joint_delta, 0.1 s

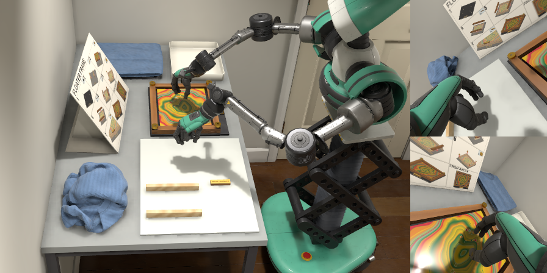R joints 82 38 -82 84 41 -91 98, 614 -241 86, 0 0 -100, 62 -79 0, 31, tips 15 23 125, 24 69 125, 6 70 125, -10 40 66, -22 39 59. L joints 73 25 -72 85 35 -75 62, 616 53 86, 0 -1 -100, -100 -5 0, 32, tips 15 -23 125, 23 -70 126, 7 -70 125, -10 -40 66, -21 -39 59. Torso joints 235. Base. Camera 820 1509 1300, -14 -76 -63, -99 12 7

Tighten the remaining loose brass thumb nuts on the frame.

R498514500516499510488501t500499500i500501500m500501500r500500500l500500500 L498496499508493488515499t501500500i500499500m500500500r500500500l500500499
